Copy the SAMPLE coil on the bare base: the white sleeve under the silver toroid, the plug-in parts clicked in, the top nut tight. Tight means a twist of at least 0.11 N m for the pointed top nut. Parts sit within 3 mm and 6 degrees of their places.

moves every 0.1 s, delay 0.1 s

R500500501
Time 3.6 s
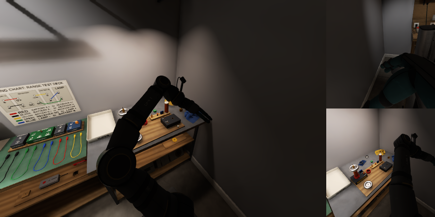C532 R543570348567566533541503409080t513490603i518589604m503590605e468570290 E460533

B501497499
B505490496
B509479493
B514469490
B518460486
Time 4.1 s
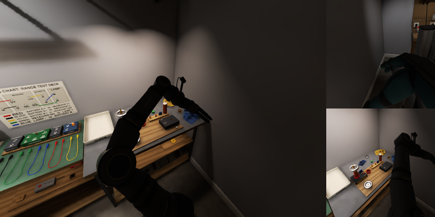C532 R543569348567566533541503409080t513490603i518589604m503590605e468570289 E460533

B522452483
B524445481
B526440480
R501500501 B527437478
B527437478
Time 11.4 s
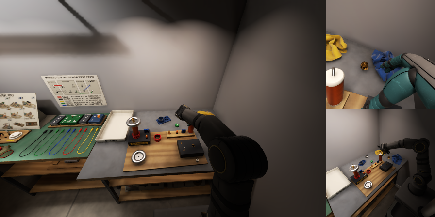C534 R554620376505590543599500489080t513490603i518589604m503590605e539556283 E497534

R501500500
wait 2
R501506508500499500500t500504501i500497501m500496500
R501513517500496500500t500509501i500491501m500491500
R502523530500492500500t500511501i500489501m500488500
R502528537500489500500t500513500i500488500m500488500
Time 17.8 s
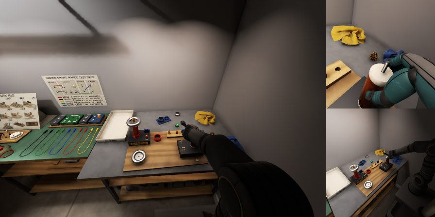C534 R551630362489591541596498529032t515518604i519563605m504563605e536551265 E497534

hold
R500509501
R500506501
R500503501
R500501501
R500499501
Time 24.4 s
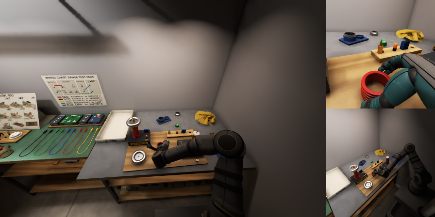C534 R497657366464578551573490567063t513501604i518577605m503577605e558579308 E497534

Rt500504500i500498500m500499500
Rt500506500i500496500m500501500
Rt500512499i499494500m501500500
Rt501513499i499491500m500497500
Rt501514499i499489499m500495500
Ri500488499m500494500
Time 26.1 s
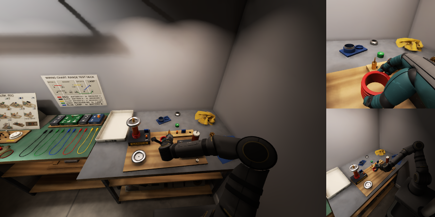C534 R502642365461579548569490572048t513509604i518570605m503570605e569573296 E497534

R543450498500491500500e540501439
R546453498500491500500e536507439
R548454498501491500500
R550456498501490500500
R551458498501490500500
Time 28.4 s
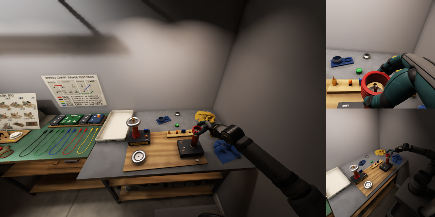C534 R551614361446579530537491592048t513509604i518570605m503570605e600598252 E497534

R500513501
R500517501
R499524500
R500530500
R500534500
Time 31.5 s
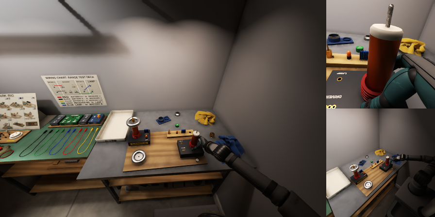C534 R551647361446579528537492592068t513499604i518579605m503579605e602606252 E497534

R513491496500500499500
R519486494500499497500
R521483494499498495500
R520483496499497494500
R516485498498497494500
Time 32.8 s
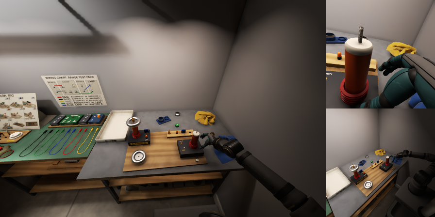C534 R561639358452584525533491594068t513499604i518580605m503580605e600602246 E497534

Rt500492499i496507499m501462470
Rt500493499i496506499m501468464
Ri498503499m501486474
hold
Rm501498494
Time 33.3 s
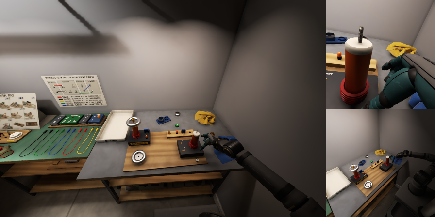C534 R561639358452584525533491594060t512490603i513588604m505537570e600602246 E497534

Rm500500495
R503496502500499498500t500505501i500494501
R508490505499498494500t500510501i500489501
R510484511498496490500t500512501i500489501
R509481519497495486500t500513500i500488500
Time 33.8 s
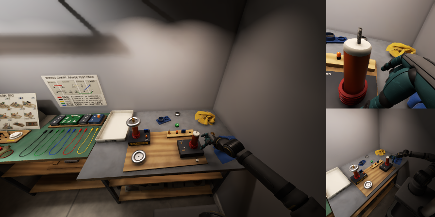C534 R562638359453585525532491594053t513494604i513583605m505537562e600601247 E497534

R504483528496493484500t500512500i500488500e497481536
R499486535496492481500t500512500i500488500e494480546
R494491539496491479500t500513500i500488500e490480551
R491497540496491478500t500511500i500495500e486480552
R489502539496491478500i500495500e483482551
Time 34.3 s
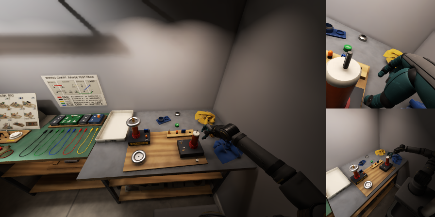C534 R564631370473595515520490597026t512512605i513565605m505537562e598593262 E497534

R487507538496492479500t500502500i500496500e480485550
R486511536496492479500t500499500i500498500e478489548
R485515535496491478500t500504499i500494499m500500499e475493547
R484519533496491478500t500502500i499499500m500500501e473497545
R482522531496491479500t500504499i500496499m501500500e472500543
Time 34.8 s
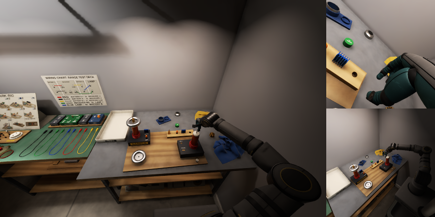C534 R561634384500600507506493600017t512518605i513560605m505537562e590588284 E497534

R481522527497492481500t500499500i500501500m500500501e473503539
R482520523497494484500t500499500
R486514516498496489500
R492508508
hold
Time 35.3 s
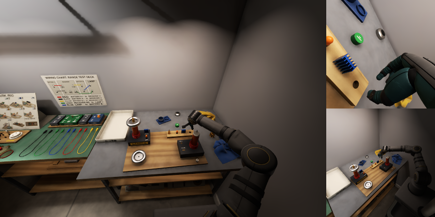C534 R554643397528596502492500600014t512520604i513558605m505536562e579588299 E497534

R500501500
hold
hold
R492504499
R483508498
R474514497
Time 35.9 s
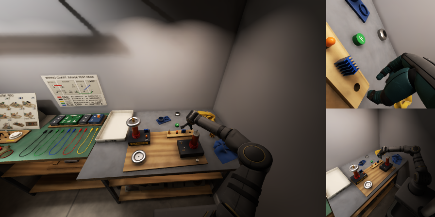C534 R552644397530595502492500600014t512520604i513558605m505536562e578589301 E497534

R471516497
R474516497e492505510
R479513498
R487508499
R494504499
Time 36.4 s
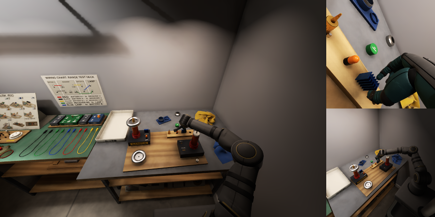C534 R542650396530595502492500600015t512520604i513558605m505536562e575590304 E497534

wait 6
R500499500
hold
hold
Rt500504500i499497500
hold
Rt500504500i500496500
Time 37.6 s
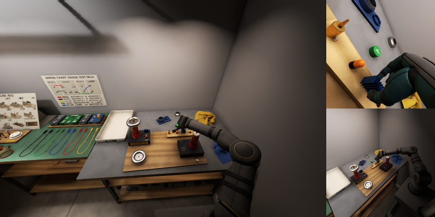C534 R540651396530595502492500600014t512521604i513558605m505536562e574590305 E497534

Rt500504500i500496500
Ri500496500
Rt500503500i500496500
Rt500503500i500496500
Rt500499500i500499500
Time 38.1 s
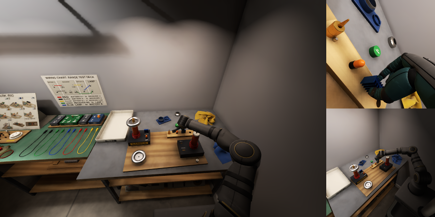C534 R540651396530595502492500600006t513526604i513553605m505536562e574590305 E497534

Rt501503499i501496499m500500499
Rt501508498i501493498m500500498
Rt501511497i502490497m500500497
hold
Rt501511497i502490497m500500497
hold
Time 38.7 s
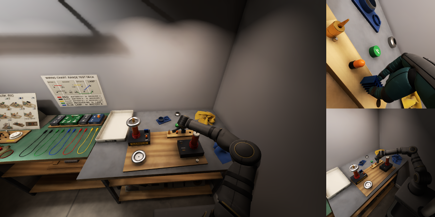C534 R540651396530595502492500600004t513527604i513551605m505537560e574590305 E497534

Rm500500497
hold
hold
R500491499t501510497m500500497
R500481498
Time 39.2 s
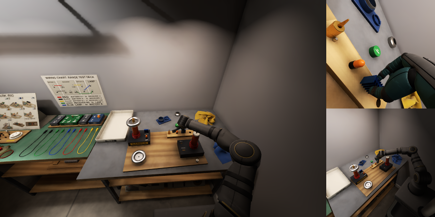C534 R540651396530595502492500600004t513528604i514551605m505537557e574590305 E497534

R499472491
R498468482e506483484
R497470468m500501499e510479476
R495473456e513477469
R493479447500500500500e513476464
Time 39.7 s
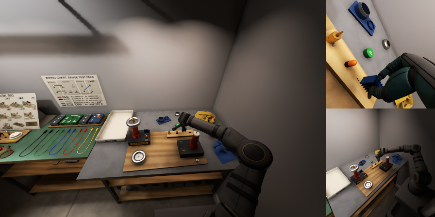C534 R539641391530595503492500600004t513528604i514551605m505537554e576584300 E497534

R492484443e512477461
R492491441e511481461
R492497441e511485463
R492505445e510490469
R493511453e508494476
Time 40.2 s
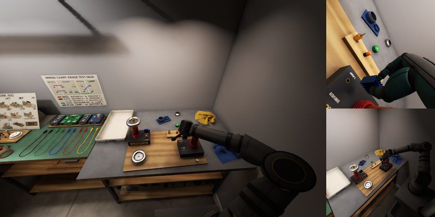C534 R535634365530595504491499600004t513528604i514551605m505538553e581575284 E497534

R495517467
R497519480
R499514491
hold
R500502499
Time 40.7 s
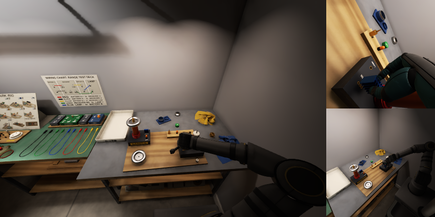C534 R533641353530595503491499600004t513528604i514551605m505538553e583574278 E497534

hold
hold
R500500501500501500500
R500501501501501500500
R499501501501502500500
R499501501502502500500
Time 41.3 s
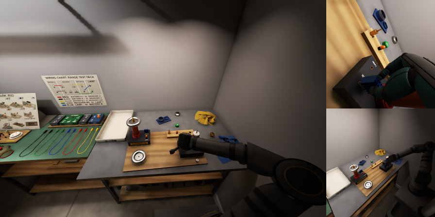C534 R533641353530595503492499600004t513528604i514551605m505538553e582573278 E497534

R500502501
R500503501501502500500t502510497m500500499
R500505501
R500505501
R500504500
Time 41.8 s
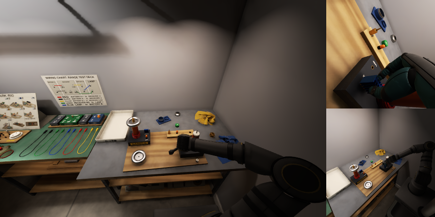C534 R533643353530595504495497600004t514528604i514551605m505538553e581573279 E497534

hold
hold
hold
R501503501t503515495i502485494m500500501
R501505501t503519493i502481492
R500507501
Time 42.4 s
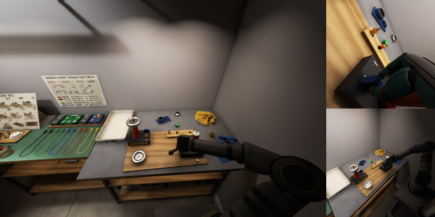C534 R533643353530595504495497600004t513528604i514551605m505538553e581573279 E497534

R500508500
R500509500t505519493
R501510500
hold
hold
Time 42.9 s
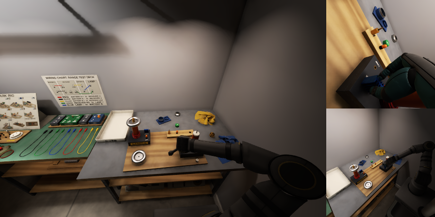C534 R533645354530595504495497600003t513528604i513551605m505538553e581573281 E497534

hold
R501503501
R501501501
R501499501
R500497500
hold
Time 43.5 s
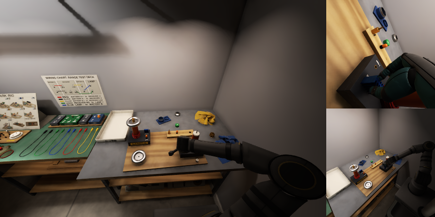C534 R533645354530595504495497600003t513528604i513551605m505538553e581573280 E497534

R500498500
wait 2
Rt501510497i501490497
Rt499500500i499500500
Rt500499500i500501500
Rt500498500i500501500
Rt501498500i501502500
Rt500498500i500502500
Rt500495500i500505500m500500502
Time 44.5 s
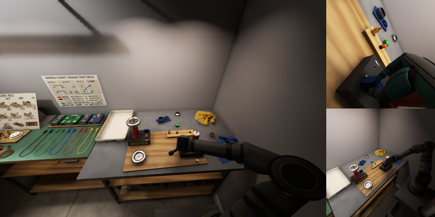C534 R533644353530595504495497600008t513525605i513554605m505538553e581573280 E497534

Rm500499505
Rm500499504
R500499501m500500505
R498491500501501501500m500500502
R495482501501502502500m500500502
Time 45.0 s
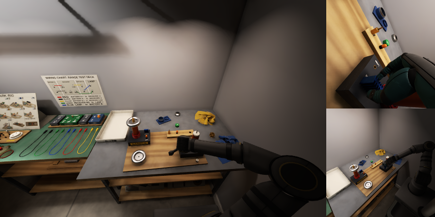C534 R533644353530595504495497600014t513521604i513558606m505537559e581573280 E497534

R494478503503507504500m500500502
R493480507504511507500
R495485511505515509500m500500502e495499506
R496489514505517510500m500500502e495500509
R498494516506518511500
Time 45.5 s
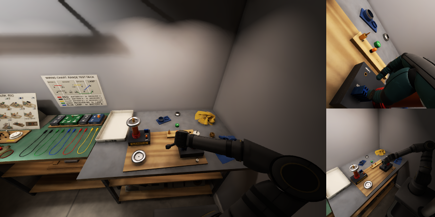C534 R530636356522597505509492599014t513520604i513558606m505537561e580571279 E497534

R499498517506518511500
R500501518507519511500
R501502518507519511500
R501504518507519511500
R502505518506518511500
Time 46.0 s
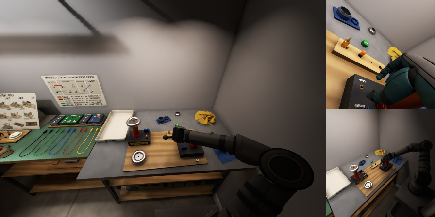C534 R530636363508599510538487592014t513520604i513558606m505537562e577571284 E497534

R503507519506518511500
R503508518506518511500
R504508518507519511500e496508516
R504508517507519511500e497509516
R505509517507519511500e498510515
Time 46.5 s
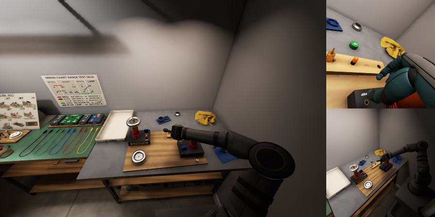C534 R530639371496598519564488576014t513520604i513558606m505537562e574573290 E497534

R505509517506519511500
R505510517506519511500
R505510516506518511500
R505509515506518511500
R504508514506517510500
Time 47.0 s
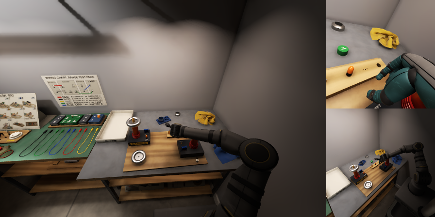C534 R532643378488595529582493557014t513520604i513558606m505537562e573577297 E497534

R503506511505515508500
R501505508504511506500
R501502505503507504500
hold
hold
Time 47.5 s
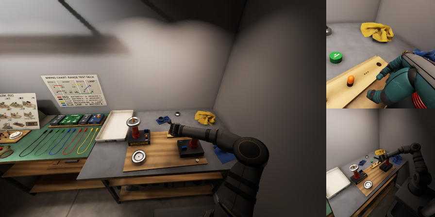C534 R533645383484591539592500539014t513520604i513558606m505537562e571580300 E497534

hold
R497505507500501500500
R494510514500503500500e491513516
R490515522499506500500e484519524
R489517525499507499500e479521527
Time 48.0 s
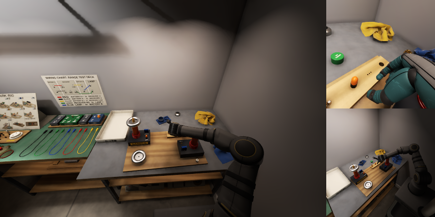C534 R532647386484590540593500536014t513520604i513558606m505537562e570582303 E497534

R490515524500507499500e478519524
R492512520
R496507512501503500500
hold
R500501501
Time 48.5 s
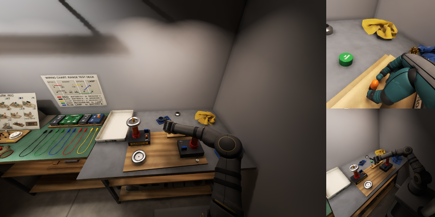C534 R528653394488591541596500528014t513520604i513558606m505537562e563589312 E497534

R500500500500500500500
hold
Rt500503500i500497500
Rt500505500i500495500
Ri500494500
Rt500504500i500494500
Rt499504500i500494500
